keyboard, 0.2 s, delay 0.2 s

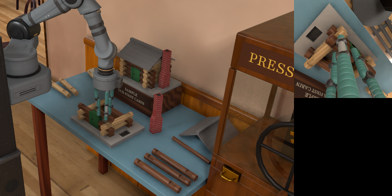R -125 881 1369, -1 100 0, -69 -1 -72, 39. Base. Camera 997, 3 50 87, 100 -7 0

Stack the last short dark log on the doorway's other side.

> d1 f8 s1 i1 l1 x10
